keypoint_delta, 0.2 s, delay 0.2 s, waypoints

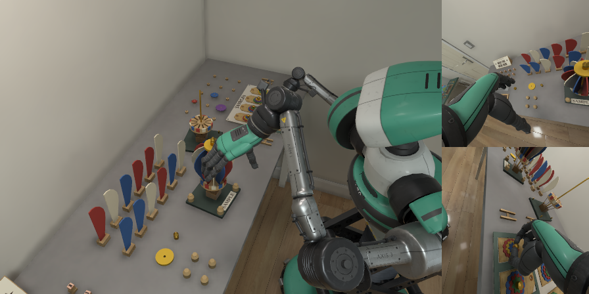R 229 952 1191, -5 100 1, -80 -4 -60, 2, tips 18 34 106, 19 58 108, 7 45 63, -10 43 56, -22 42 51. L 27 632 618, 0 100 0, 99 0 15, 96, tips 15 12 123, 21 -106 124, 4 -106 125, -13 -107 122, -28 -104 102. Base. Camera 975, 0 68 74, 100 0 0

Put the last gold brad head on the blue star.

R500500500505501504495501497t500496500i499503500m500500500r500500500l501499501 L500500500499500500499500501 B500500500
